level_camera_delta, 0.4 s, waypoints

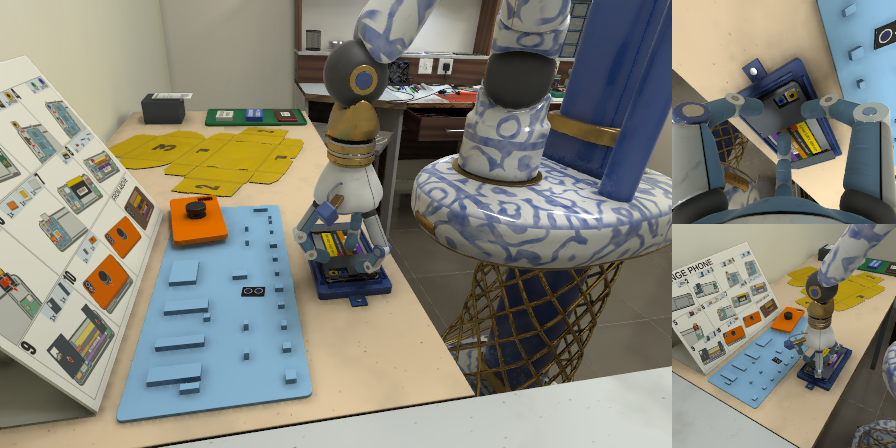R 27 325 501, 0 100 0, -68 0 74, 44, tips 0 -33 134, 25 14 133, -25 14 133. Base. Camera 360, 2 47 88, 100 -5 0

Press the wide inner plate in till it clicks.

R503500501500500500486t500504499i493496500m508495500 B500500500
